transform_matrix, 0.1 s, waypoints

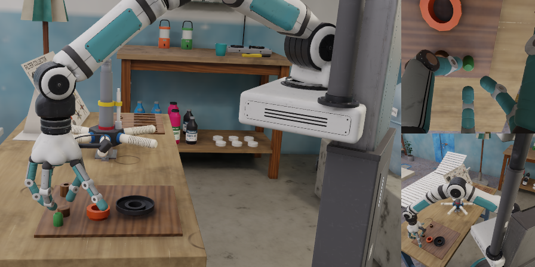R 417 554 61, 0 0 -100, 27 96 0, 37, tips 0 -26 147, 112 -36 130, 15 21 146, -16 22 147, -110 -35 132. Base. Camera -267 1235 482, 44 -85 -27, -88 -47 6
matrix: -0.962 0.274 -0.004 0.417 0.274 0.962 -0.001 0.554 0.004 -0.002 -1.000 0.061; gripper: 0.037; thumb: 0.000 -0.026 0.147; index: 0.112 -0.036 0.130; middle: 0.015 0.021 0.146; ring: -0.016 0.022 0.147; little: -0.110 -0.035 0.132
base: 0.000 0.000 0.000

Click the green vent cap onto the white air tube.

matrix: -0.962 0.275 -0.004 0.419 0.275 0.962 0.000 0.555 0.004 -0.001 -1.000 0.031; thumb: 0.000 -0.027 0.146; index: 0.114 -0.037 0.128; middle: 0.016 0.021 0.146; little: -0.113 -0.036 0.129
